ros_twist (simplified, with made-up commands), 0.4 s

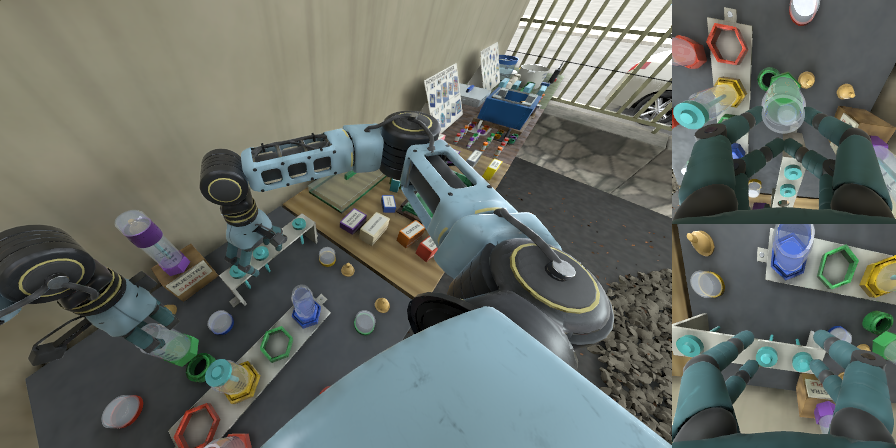R 443 -95 190, -1 0 -100, -35 94 0, 61, tips 19 -39 131, 19 39 131, -19 38 131, -19 -38 131. L 420 121 194, 1 1 -100, 95 32 1, 34, tips 19 24 131, 19 -26 131, -19 -6 126, -19 6 125. Base. Camera 115 -49 628, 51 -41 -76, -63 -78 0

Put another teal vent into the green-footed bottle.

right_twist: {linear: {x: 0.134, y: -0.184, z: -0.030}, angular: {x: 0.02, y: -0.02, z: 0.00}}
right_gripper: {position: 0.061}
right_thumb: {thumb_x: 0.000, thumb_y: 0.000, thumb_z: 0.000}
right_index: {index_x: 0.000, index_y: 0.000, index_z: 0.000}
right_middle: {middle_x: 0.000, middle_y: 0.000, middle_z: 0.000}
right_ring: {ring_x: 0.000, ring_y: 0.000, ring_z: 0.000}
left_twist: {linear: {x: -0.103, y: -0.204, z: -0.006}, angular: {x: 0.00, y: 0.01, z: 0.66}}
left_gripper: {position: 0.019}
left_thumb: {thumb_x: 0.000, thumb_y: 0.000, thumb_z: 0.000}
left_index: {index_x: 0.000, index_y: 0.000, index_z: 0.000}
left_middle: {middle_x: 0.000, middle_y: 0.000, middle_z: 0.000}
left_ring: {ring_x: 0.000, ring_y: 0.000, ring_z: 0.000}
cmd_vel: {linear: {x: 0.000, y: 0.000}, angular: {z: 0.000}}
